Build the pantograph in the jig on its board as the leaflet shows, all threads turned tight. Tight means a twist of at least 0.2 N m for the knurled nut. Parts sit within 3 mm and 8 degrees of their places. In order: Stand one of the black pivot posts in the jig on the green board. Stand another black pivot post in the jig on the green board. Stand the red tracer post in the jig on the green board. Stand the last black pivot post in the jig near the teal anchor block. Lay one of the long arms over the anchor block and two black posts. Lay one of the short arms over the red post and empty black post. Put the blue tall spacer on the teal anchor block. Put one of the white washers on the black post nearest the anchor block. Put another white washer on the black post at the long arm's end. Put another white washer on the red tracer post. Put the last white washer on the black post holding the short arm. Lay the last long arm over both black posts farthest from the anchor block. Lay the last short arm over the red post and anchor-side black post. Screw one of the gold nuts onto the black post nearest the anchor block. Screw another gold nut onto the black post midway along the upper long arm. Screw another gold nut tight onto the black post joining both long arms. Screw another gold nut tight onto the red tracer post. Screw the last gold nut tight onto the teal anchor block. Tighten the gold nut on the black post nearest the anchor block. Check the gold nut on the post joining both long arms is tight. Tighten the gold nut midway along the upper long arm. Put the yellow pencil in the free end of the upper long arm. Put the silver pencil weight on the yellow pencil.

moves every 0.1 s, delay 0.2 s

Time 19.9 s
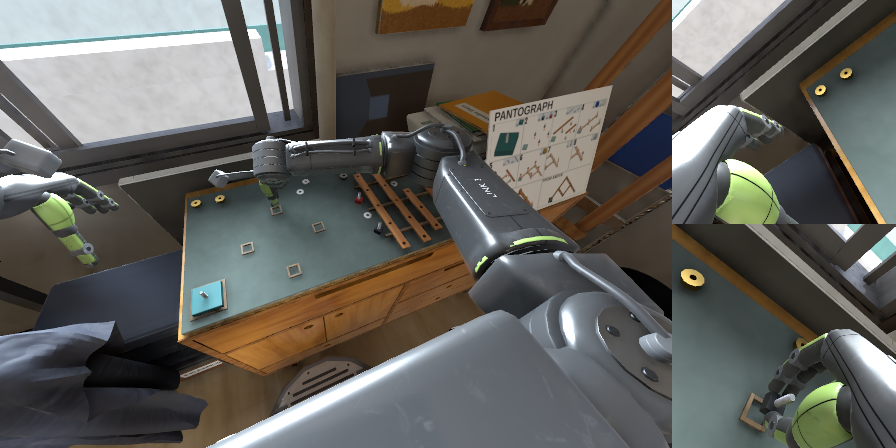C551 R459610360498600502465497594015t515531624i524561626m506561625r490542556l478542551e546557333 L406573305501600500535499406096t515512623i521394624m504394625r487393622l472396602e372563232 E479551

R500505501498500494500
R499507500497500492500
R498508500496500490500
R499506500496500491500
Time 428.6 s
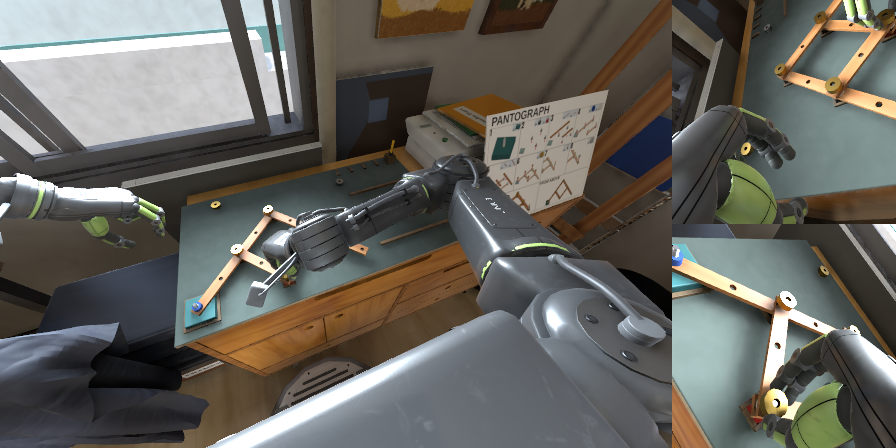C551 R474613307500600499425501566018t516528624i522563626m506558625r490542556l478541551e558570331 L403594317501600500424500435036t514478624i523427626m506428625r490460566l479461560e370550230 E479551

Rt500493500i500508499m501513499r500500503l500500503
Rt499496500i501505499m500513499r500499504l500499503
Rt499499501i501502500m500508500
Rt499502500m499501500r500498504l501498503
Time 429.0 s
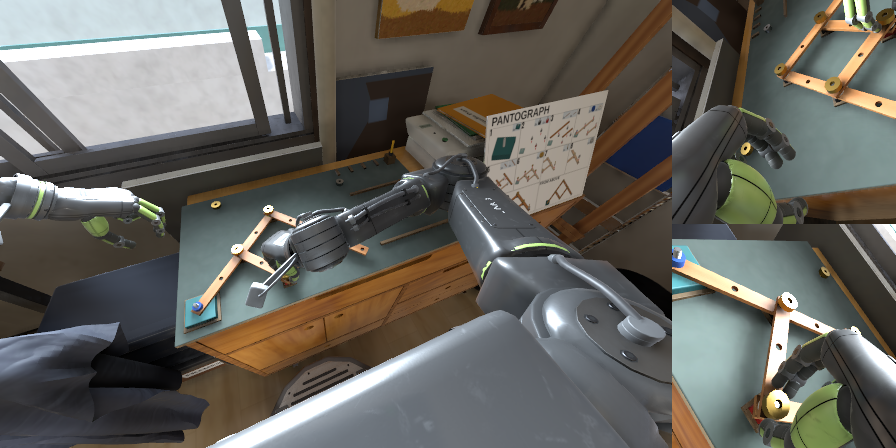C551 R474613307500600499424501566032t516522624i523570625m507568625r490541559l478541553e558570331 L403594317501600500424500435036t514478624i523427626m506428625r490460566l479461560e370550230 E479551

Rm500498500l501498503
Rr500499503l501499503
Rm500498500r500500502
Rl500500501
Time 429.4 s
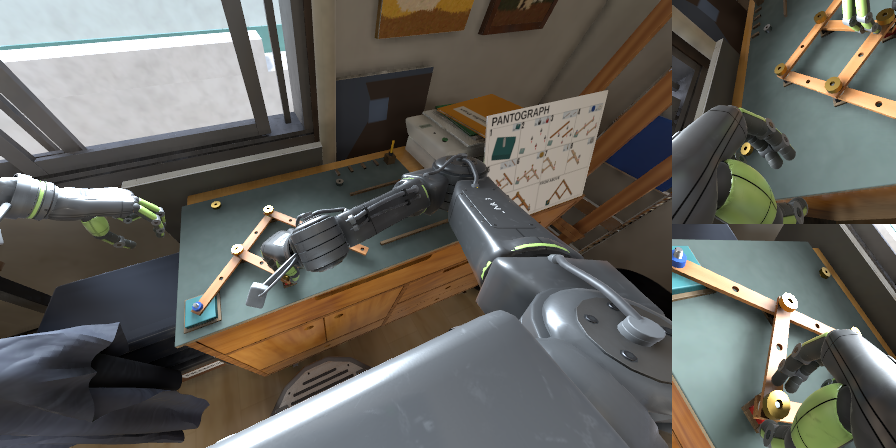C551 R474613307500600499424501565033t516523624i523570626m507571625r490539564l479538557e558570331 L403594317501600500424500435036t514478624i523427626m506428625r490460566l479461560e370550230 E479551

R502497500r500501502l500500501 L502499502i500501500e501506504
R503488500 L504502512500499500500e503506513
R507480503l500501501 L506505523500497500500
R519477514 L508506535501496500500
R532481523 L510511543500495501500
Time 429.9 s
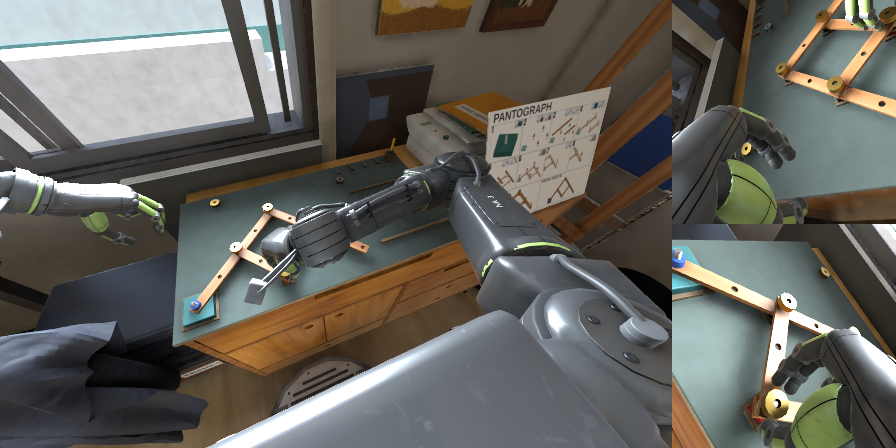C551 R474609307500600499424501565032t516523624i523570626m506570625r490540566l479538559e558568332 L404592320501600500424500434035t514478624i523428626m506428625r490460566l479461560e371549232 E479551

R539483527 L511513546500494501500
R541484527e557484483 L511514545501495500500
R541485527e556483478 L510516544501495500500
R540486528 L509517544501494501500
